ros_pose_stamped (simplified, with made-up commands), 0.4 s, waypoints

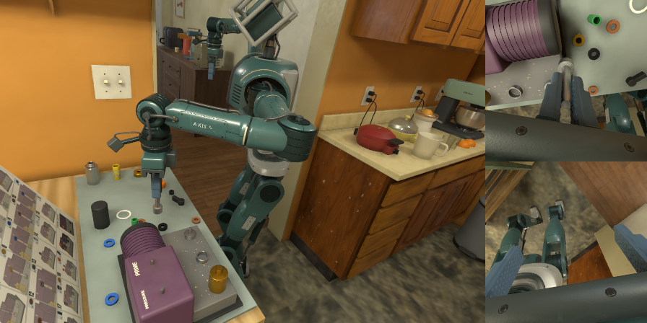R 252 -244 345, 0 0 -100, 0 -100 0, 110. L 310 513 197, 0 0 -100, 12 -99 0, 11. Base. Camera 157 1067 604, -8 -88 -47, -99 1 13
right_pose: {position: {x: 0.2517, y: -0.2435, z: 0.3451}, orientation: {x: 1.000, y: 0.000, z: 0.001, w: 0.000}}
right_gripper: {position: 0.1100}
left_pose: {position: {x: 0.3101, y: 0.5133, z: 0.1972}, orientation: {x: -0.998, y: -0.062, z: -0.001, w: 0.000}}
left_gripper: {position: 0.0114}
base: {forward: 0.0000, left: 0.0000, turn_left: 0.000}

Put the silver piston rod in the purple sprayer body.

right_pose: {position: {x: 0.2519, y: -0.2434, z: 0.3457}, orientation: {x: 1.000, y: 0.001, z: 0.002, w: 0.001}}
left_pose: {position: {x: 0.2268, y: 0.5648, z: 0.1750}, orientation: {x: -0.982, y: -0.189, z: 0.001, w: -0.002}}
left_gripper: {position: 0.0075}
